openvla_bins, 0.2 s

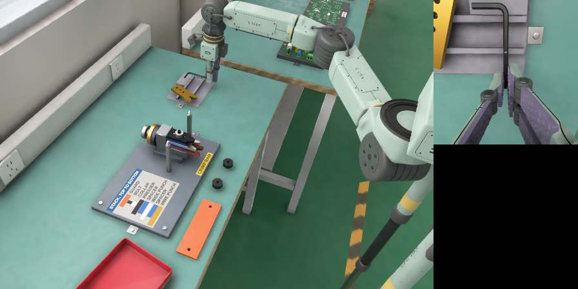R -21 -230 1292, -7 70 71, 36 -65 67, 4. Base. Camera 806, 6 -70 -71

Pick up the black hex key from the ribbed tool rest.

128 120 114 132 108 108 0 128 128 128
